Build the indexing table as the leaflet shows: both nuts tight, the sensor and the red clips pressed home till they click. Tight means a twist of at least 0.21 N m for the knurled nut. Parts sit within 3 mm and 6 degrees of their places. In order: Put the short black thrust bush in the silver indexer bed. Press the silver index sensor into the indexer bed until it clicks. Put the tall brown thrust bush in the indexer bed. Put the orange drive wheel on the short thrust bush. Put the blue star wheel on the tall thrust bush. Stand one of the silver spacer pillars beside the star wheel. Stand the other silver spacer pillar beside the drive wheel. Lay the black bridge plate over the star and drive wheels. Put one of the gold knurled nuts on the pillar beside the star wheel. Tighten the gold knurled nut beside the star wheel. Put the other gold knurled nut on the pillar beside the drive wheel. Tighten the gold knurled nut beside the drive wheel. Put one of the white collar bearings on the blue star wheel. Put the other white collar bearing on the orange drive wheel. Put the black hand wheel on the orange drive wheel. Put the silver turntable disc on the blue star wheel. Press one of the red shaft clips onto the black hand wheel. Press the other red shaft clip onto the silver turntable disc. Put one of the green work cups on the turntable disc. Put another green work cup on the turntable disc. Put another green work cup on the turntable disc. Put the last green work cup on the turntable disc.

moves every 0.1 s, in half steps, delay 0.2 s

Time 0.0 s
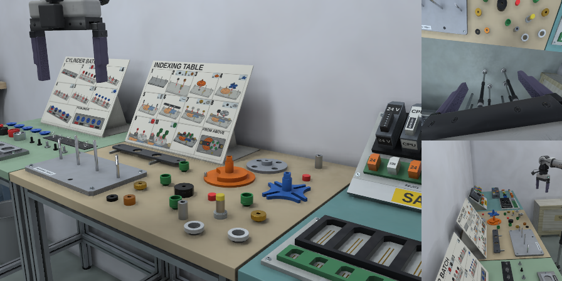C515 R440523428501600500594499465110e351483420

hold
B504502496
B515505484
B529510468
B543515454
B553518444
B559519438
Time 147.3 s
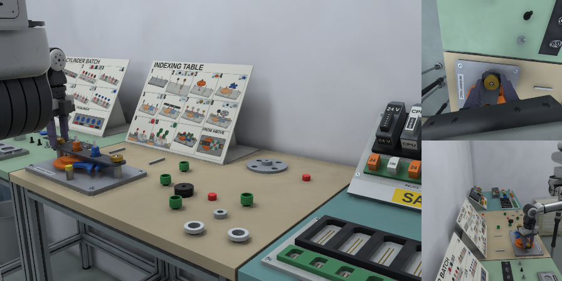C515 R390580535501600501525499597038e356516451

R500500500502382499500
R500500500502382499500
R500500500500382500500
R500500500500382500500
R503500501500384500500
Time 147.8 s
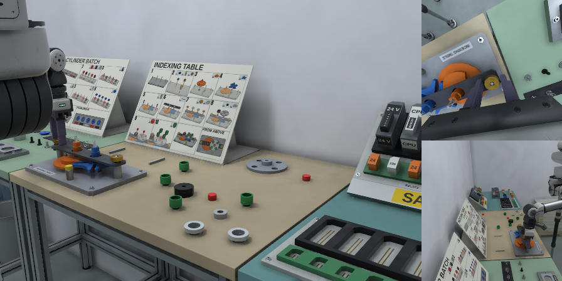C515 R390580535501600501429500570038e356513451

R500500500500384500500
R500498500500382500500
R500500500502382499500
R500500500502382499500
R500500500500382500500
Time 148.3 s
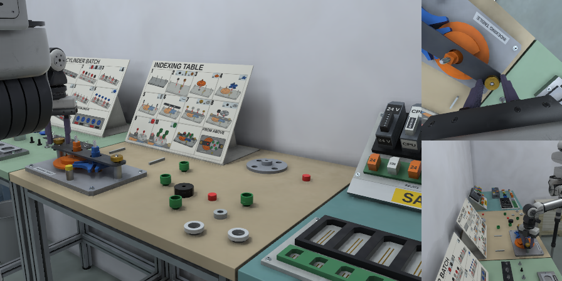C515 R390580535500600501403501475038e357509451

R500500500500382500500
R500500500500382500500
R500500500500382500500
R502500499500382500500
R500500500500382500484
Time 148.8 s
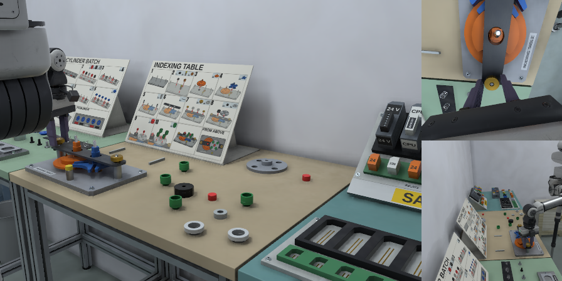C515 R390580535500600501463501407038e359505451

R499500498500382500500e505488502
R500500500500390500500
R500500500500430500500
R502500499500472500500
hold
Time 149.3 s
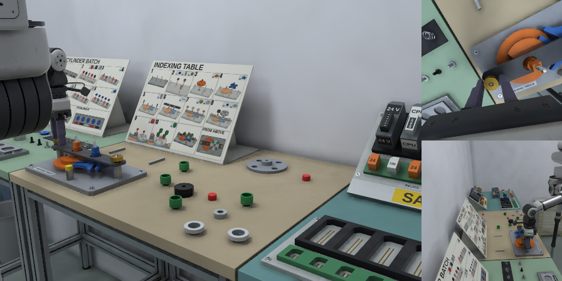C515 R390580535500600501568501427029e360501452

R502500499500500500492
hold
hold
R502500499500546500500
R502498499500594500500
R502498499500618500500
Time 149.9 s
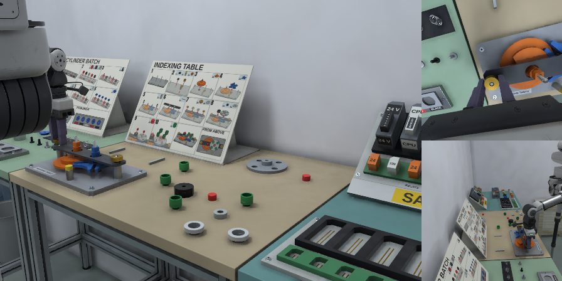C515 R390580535500600500576500435029e361500452

R502498499500620500500
R502498499500620500500
R502498499500620500500
R502498499500620500500
R502498499500620500500
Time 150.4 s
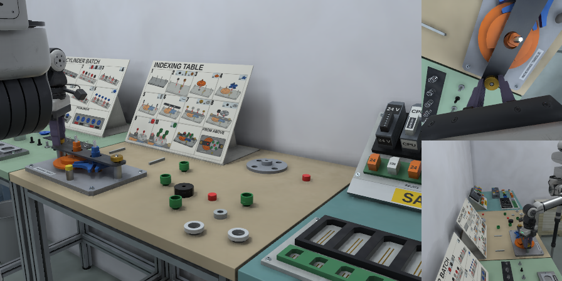C515 R390580535500600501486501401029e359504451

R502498499500620500500
R502498499500620500500
R502498499500620500500
R502498499500620500500
R502498499500620500500
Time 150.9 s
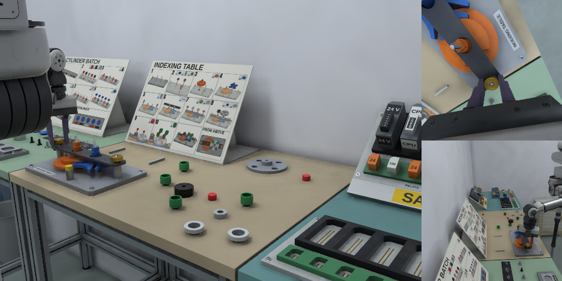C515 R390580535501600501407501463029e357508451

R502498499500618500500
R502498499500618500500
R502498499501620502500
R502498499501620502500
R502498499500618500500
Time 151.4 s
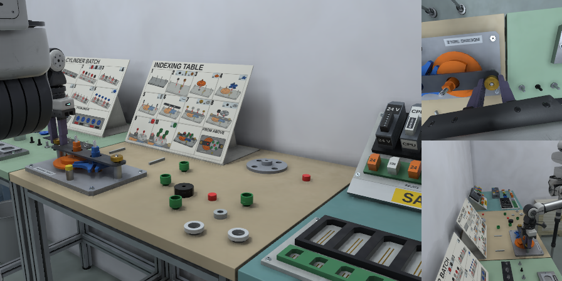C515 R390580535501600501421500561029e356512451

R502498499500618500500
R502498499500620500500
R502498499500620500500
R502498499500620500500
R502498499500618500500
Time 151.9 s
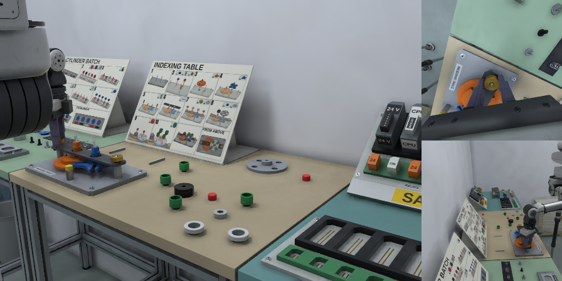C515 R390580535501600501513499599029e356515451

R502498499500618500500
R502498499500620500500
R502498499500620500510
R502498499500620500509
R502498499500612500500
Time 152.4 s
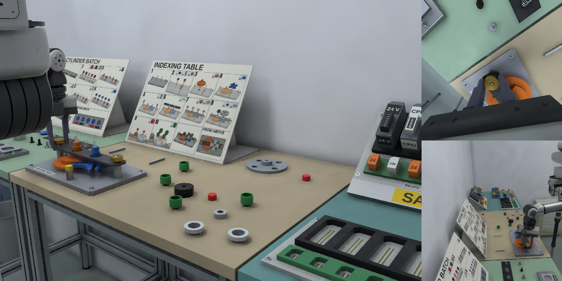C515 R390580535501600500592499539029e356517451

R502498499500572500500
R502498499500530500500
hold
hold
hold
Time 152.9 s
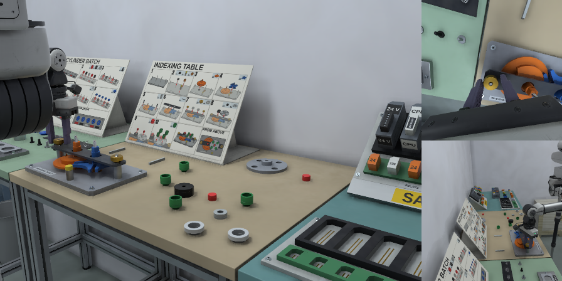C515 R391580535501600500597499477038e356518451

hold
R498500501500454500500
R500500500500408500500
R500500500500384500500e500500500
R500500500500382500500
R500500500500382500500
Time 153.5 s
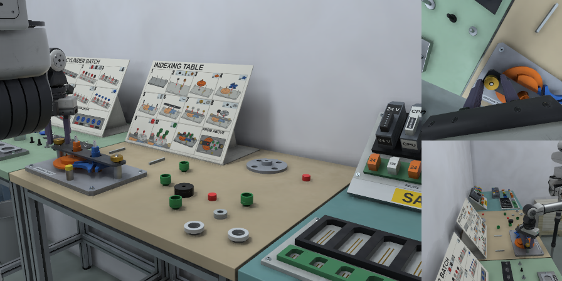C515 R390580535501600500598499517038e356517451

R500500500500382500500
R502500499500382500500
R500500500500382500500
R500500500500382500500
R500500500500382500500
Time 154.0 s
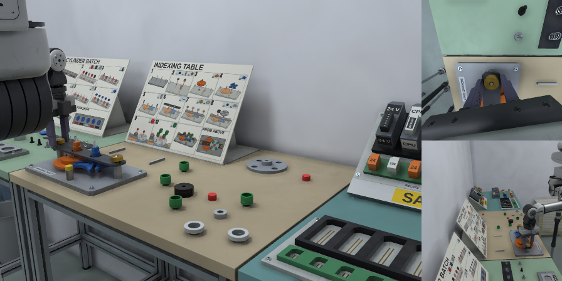C515 R391580535501600500544499590038e356516451

R500500500502382499500
R500500500502382499500
R500500500500382500500
R500500500500382500500
R500500500500382500500
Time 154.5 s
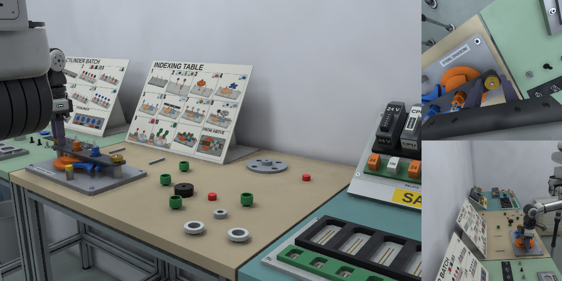C515 R390580535501600501437500577038e356514451

R500500500500382500500
R500500500500384500500
R500500500500384500500e502492499
R500500500500382500500
R500500500500382500500
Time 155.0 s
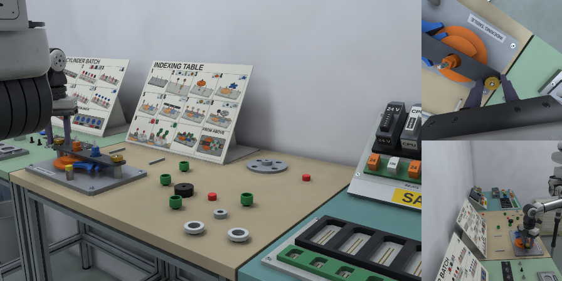C515 R390580535500600501401501485038e357510451

R500500500500382500500
R500500500500382500500
R500500500500382500500
R500500500500382500500
R500500500500382500500
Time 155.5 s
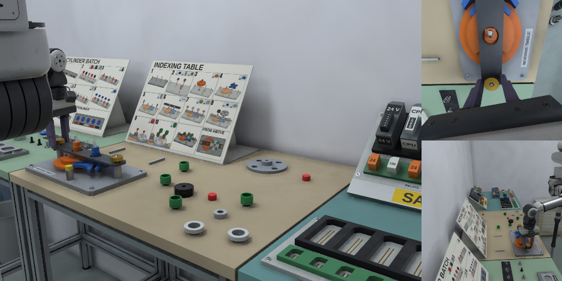C515 R390580535500600501463501407038e358507451

R500500500500382500484
R500498500500382500500e505486502
R500500500500390500500
R500500500500428500500
hold
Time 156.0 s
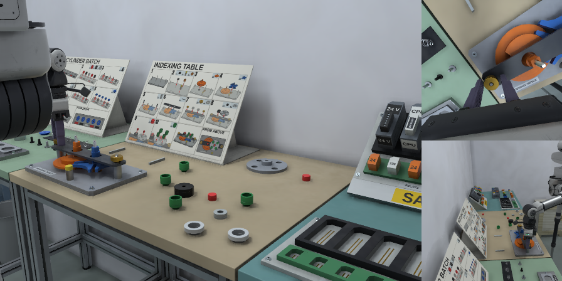C515 R390580535500600500553500415038e360502452

hold
hold
hold
hold
hold
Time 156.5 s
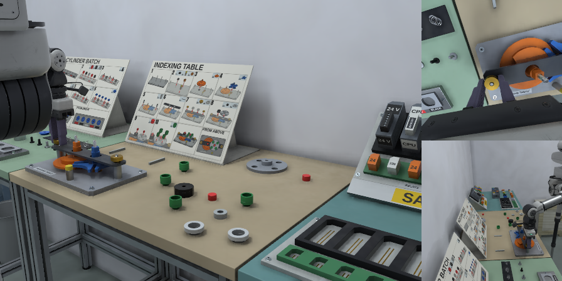C515 R390580535501600500577500436029e360501452

R502500499500546500492
R502500499500592500500
R502500499500616500500
R502500499500618500500
R502500499500620500500
R502500499500620500500
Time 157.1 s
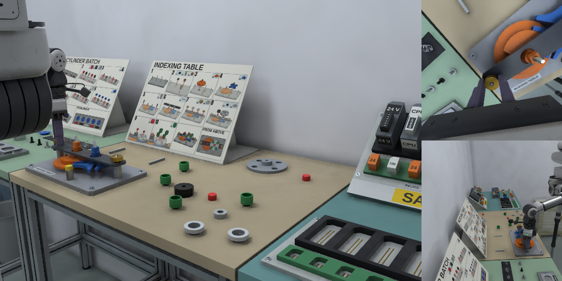C515 R390580535500600500537500407029e360503451

R502500499500620500500
R502500499500618500500
R502500499500618500500
R502500499500620500500
R502500499500620500500
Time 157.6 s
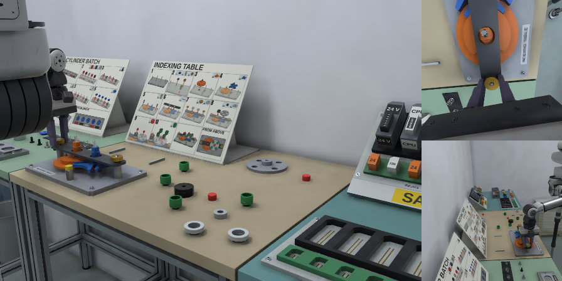C515 R390580535500600501438501421029e358507451

R502500499500618500500
R502500499500618500500
R502500499500618500500
R502500499500618500500
R502500499500618500500
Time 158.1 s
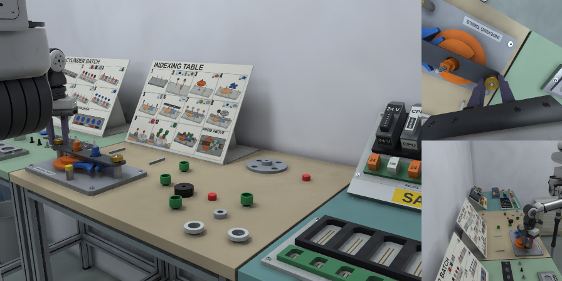C515 R390580535501600501401501514029e357511451

R502500499500618500500
R502500499500618500500
R502500499500618500500
R502500499500618500500
R502500499500618500500
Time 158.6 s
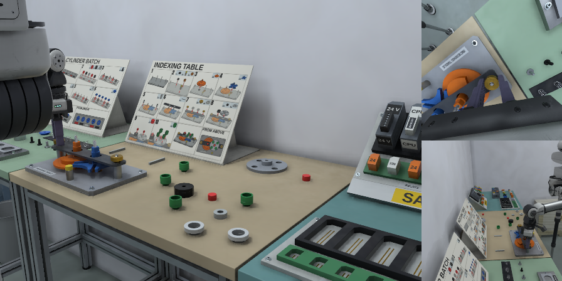C515 R390580535501600501461500592029e356514451

R502500499500620500500
R502500499500620500500
R502500499500618500500
R502500499500618500500
R502500499500618500510
